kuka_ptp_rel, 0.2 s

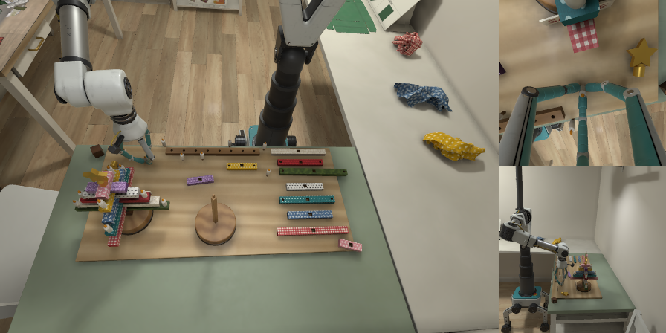R joints 100 90 -120 98 -93 69 -37, 379 -512 39, 0 0 -100, -70 -71 0, 10, tips 0 -12 200, 10 6 200, -10 6 200. Torso joints 386. Base. Camera 823 -270 740, -51 11 -85, 6 99 9

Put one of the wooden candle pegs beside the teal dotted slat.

PTP_REL {A1 0.03, A2 0.00, A3 0.08, A4 0.08, A5 -0.01, A6 0.11, A7 0.07}
GRIP(0.0)
SET_thumb({thumb_x 0.0, thumb_y 7.0, thumb_z -3.0})
SET_index({index_x -9.7, index_y -6.2, index_z -4.1})
SET_middle({middle_x 9.7, middle_y -5.7, middle_z -4.2})
